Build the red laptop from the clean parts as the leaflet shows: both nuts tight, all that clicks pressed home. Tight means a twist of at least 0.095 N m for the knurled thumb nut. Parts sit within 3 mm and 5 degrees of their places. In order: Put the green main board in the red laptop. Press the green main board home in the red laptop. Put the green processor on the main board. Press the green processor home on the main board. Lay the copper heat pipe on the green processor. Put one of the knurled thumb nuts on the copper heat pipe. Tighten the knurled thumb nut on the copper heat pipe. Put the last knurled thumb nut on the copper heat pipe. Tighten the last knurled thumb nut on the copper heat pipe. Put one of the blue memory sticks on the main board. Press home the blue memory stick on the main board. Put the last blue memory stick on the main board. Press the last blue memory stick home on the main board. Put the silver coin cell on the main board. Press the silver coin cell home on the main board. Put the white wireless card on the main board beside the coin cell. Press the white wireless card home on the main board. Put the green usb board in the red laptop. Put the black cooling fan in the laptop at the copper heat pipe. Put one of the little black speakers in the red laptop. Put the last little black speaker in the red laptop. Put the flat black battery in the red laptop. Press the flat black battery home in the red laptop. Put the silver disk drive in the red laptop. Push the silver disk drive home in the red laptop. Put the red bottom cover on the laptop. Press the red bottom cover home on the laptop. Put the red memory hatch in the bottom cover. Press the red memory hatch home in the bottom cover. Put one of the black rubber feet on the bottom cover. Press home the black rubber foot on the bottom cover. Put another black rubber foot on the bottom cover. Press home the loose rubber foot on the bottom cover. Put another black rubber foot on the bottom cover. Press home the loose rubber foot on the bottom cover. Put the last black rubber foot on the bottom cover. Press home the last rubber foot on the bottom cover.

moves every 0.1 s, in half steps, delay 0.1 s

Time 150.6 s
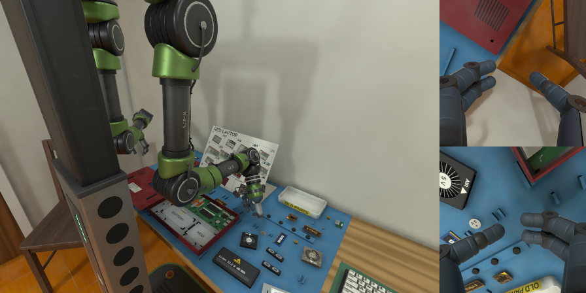C524 R539647411500600501474499597018t500482629i512517631m488517631e472577369 L378632529500600500402500520042t500530646i512471646m488471647e397577439

R628506425499546497500
R628504425499542497500
R626504426501538498500
R628504427502534496500
R625504428502534496500
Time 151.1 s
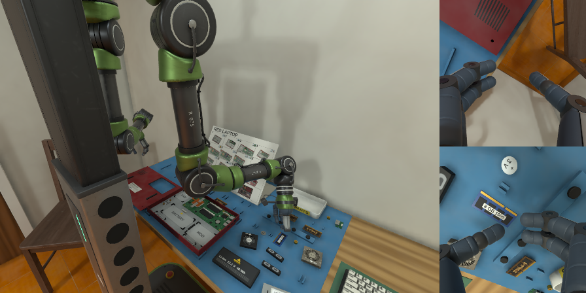C524 R564649397501600502503498600018t500482629i512517631m488517631e486578379 L378632529500600500402500520042t500530646i512471646m488471647e397577439

R616504432499540497500
R603502440501550498500
R585502450500564500500
R569500460502576501500
R558500468502582501500
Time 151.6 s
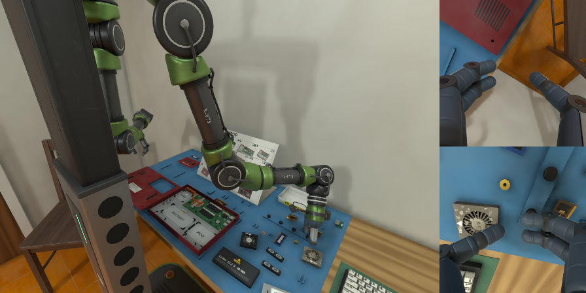C524 R586650384503600502546497589018t500482629i512517631m488517631e508573383 L378632529500600500402500520042t500530646i512471646m488471647e397577439

R554498477502586501500
R552498485502586501500
R550498493502586501500
R547496503504586502500
R545496513504588502500
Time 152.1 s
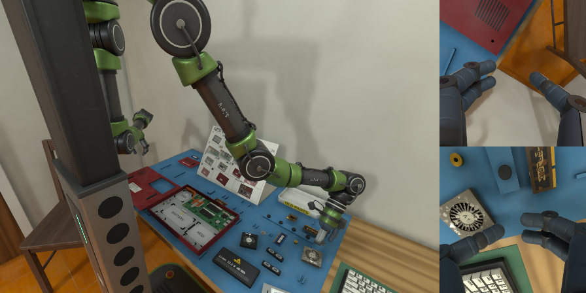C524 R596650383504600502585496552018t500482629i512517631m488517631e528564382 L378632529500600500402500520042t500530646i512471646m488471647e397577439

R538494523503588504500
R532494529503588504500e569452496 L498500499
R527492536501586503500
R523492538501586503500
R520492541503586504500
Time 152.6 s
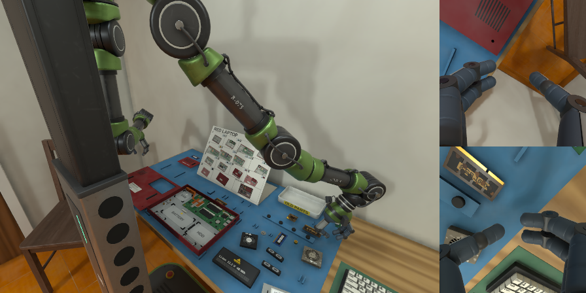C524 R604649390503600501599497487018t500482629i512517631m488517631e542555381 L378632529500600500402500520042t500530646i512471646m488471647e397578439

R520492541504588502500
R517492542504588502500
R517490542502588501500
R515490543501588503500
R516490544501586503500
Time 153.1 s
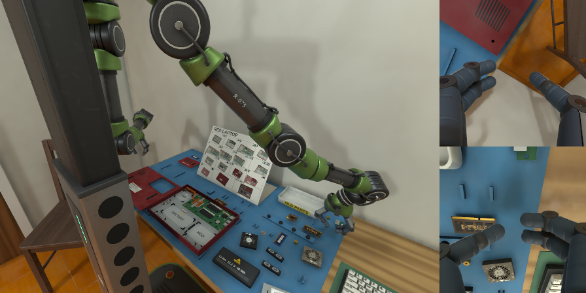C524 R608648397502600501577499436018t500482629i512517631m488517631e542555381 L378632529500600500402500520042t500530646i512471646m488471647e397578439

R515492543503586504500
R516492544502586501500
R517492546502588501500
R519492547502588501500
R518494549502588501500
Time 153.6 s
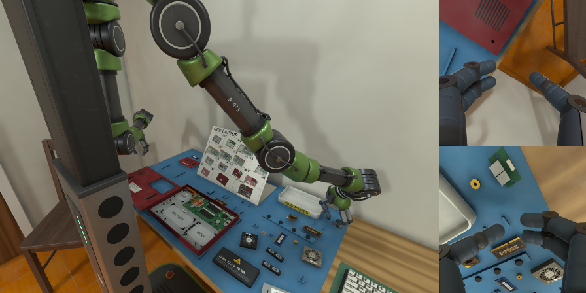C524 R612647407501600500526500403018t500482629i512517631m488517631e535560382 L378632529500600500402500520042t500530646i512471646m488471647e397578439

R519496552502588501500
R521504553500586500500
R522512555500586500500
R520528546501578498500
R514542536501568498500
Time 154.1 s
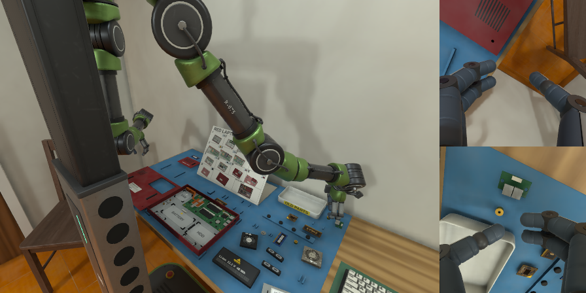C524 R617650418500600500462500408018t500482629i512517631m488517631e531563386 L378632529500600500402500520042t500530646i512471646m488471647e397578439

R507546521501546498500
R503540508
R499526502
hold
hold
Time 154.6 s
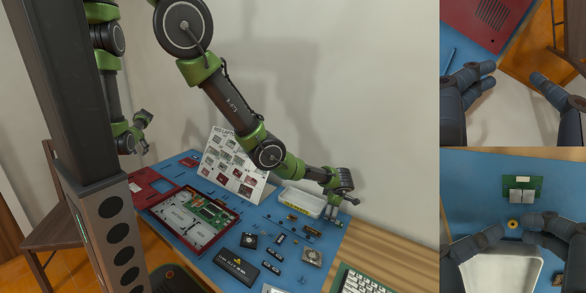C524 R617656420500600500448500415018t500482629i512517631m488517631e533561388 L378632529500600500402500520042t500530646i512471646m488471647e397578439

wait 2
R498498499
hold
R499502502
R498504504
R498508504
R497512501500502500500
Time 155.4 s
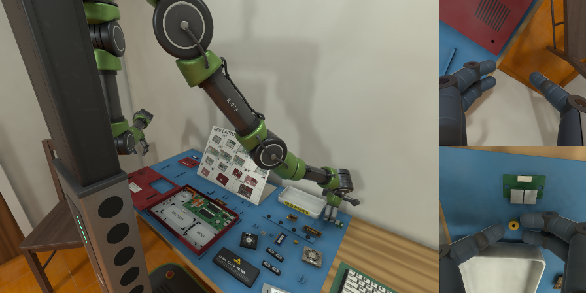C524 R617657420500600500448500415018t500482629i512517631m488517631e534561389 L378632529500600500402500520042t500530646i512471646m488471647e397578439

R498512499
R498512499
hold
hold
hold
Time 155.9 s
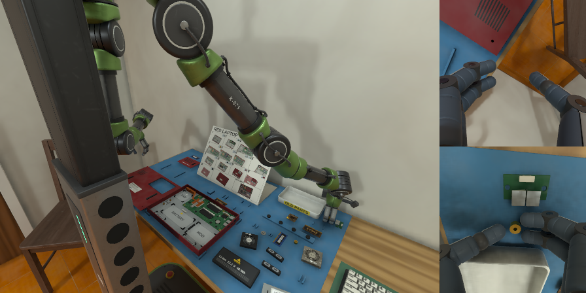C524 R618659421500600500447500415017t500483629i512517631m488517631e536559389 L378632529500600500402500520042t500530646i512471646m488471647e397578439

hold
Rt500498502
Rt500504501i500495500m500495500
hold
Rt500504501i500495500m500495500
Rt500505501i500495500m500494500
Ri500495500m500495500
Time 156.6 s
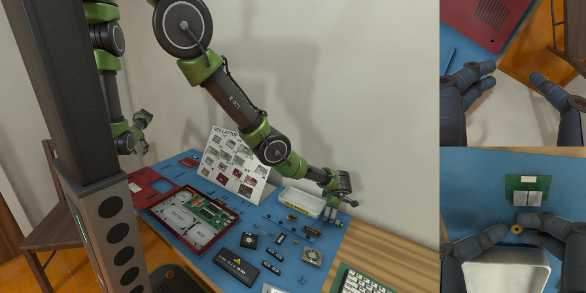C524 R618659421501600500447501415007t500487629i512511631m488511631e536559389 L378632529500600500402500520042t500530646i512471646m488471647e397578439

Rt500505500i500495500m500494500
Rt500501500i500494500m500494500
Rt500502499i500499499m500499499
R493506496
R495508497m500500498
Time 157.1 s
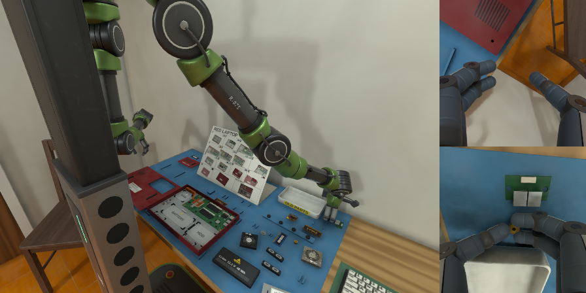C524 R618659421501600500447501415002t500489629i512508631m488508631e536559389 L378632529500600500402500520042t500530646i512471646m488471647e397578439

hold
hold
hold
hold
R493498496
R493490496
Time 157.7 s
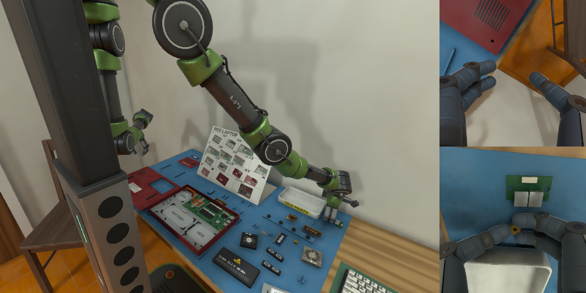C524 R618659421501600500447501415002t500489629i512508631m488509631e537558389 L378632529500600500402500520042t500530646i512471646m488471647e397578439

R493480496
R497468496500498500500
R498444499500494500500
R496422498500490500500
R490400502500486500500
